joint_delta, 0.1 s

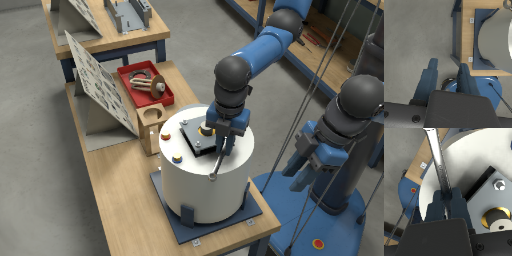R joints -27 26 77 1 -101 -9, 542 25 1005, 3 3 -100, 59 -81 -1, 13. L joints 6 6 118 9 -104 -21, 517 229 1083, 36 -12 -93, -32 -95 0, 30. Torso joints 836. Base. Camera 956 526 1691, -38 -61 -69, -85 52 1

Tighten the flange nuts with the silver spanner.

R506500503494500535487 L497500500498500502500 B500500500
